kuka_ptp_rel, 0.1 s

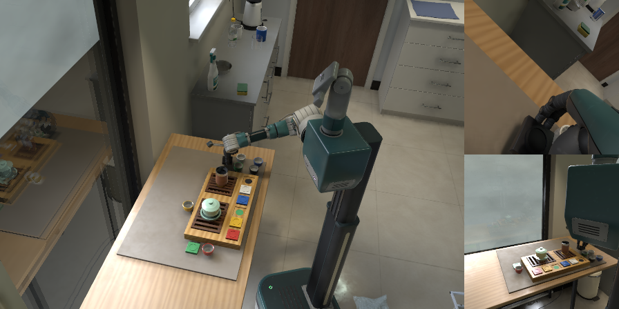R joints -24 47 9 100 11 -92 109, 283 -535 67, -1 -2 -100, -26 -96 2, 46, tips 15 16 124, 24 77 125, 6 77 125, -9 41 57, -21 41 52. Torso joints 813. Base. Camera 703 1066 1538, -20 -73 -66, -97 23 4

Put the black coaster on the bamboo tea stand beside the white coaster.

PTP_REL {A1 -4.98, A2 1.05, A3 1.97, A4 4.42, A5 0.05, A6 2.49, A7 -2.45}
GRIP(31.2)
